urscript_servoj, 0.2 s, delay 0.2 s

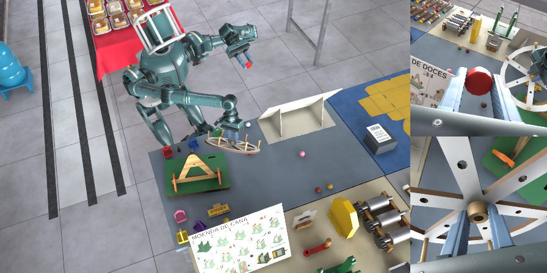R joints 110 -6 -118 31 -73 85 109, 659 -73 276, 28 -20 -94, -94 -26 -22, 26. L joints 99 55 -52 122 -115 88 51, 486 204 479, 89 -16 -42, -18 -98 0, 32. Torso joints 335. Base. Camera 1404 -746 1631, -50 35 -79, 66 75 -9
servoj([1.9203, -0.1009, -2.0579, 0.5494, -1.2813, 1.4877, 1.9104]) # right
rq_move(196) # right
servoj([1.7236, 0.9593, -0.9062, 2.1256, -2.0065, 1.5285, 0.8868]) # left
rq_move(180) # left
set_torso([0.335])
set_base([0.000, 0.000, 0.0000])

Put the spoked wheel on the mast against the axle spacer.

servoj([1.9204, -0.1032, -2.0580, 0.5462, -1.2817, 1.4889, 1.9094]) # right
rq_move(255) # right
servoj([1.7229, 0.9605, -0.9060, 2.1254, -2.0061, 1.5279, 0.8863]) # left
rq_move(254) # left
set_base([-0.066, -0.069, 0.0448])
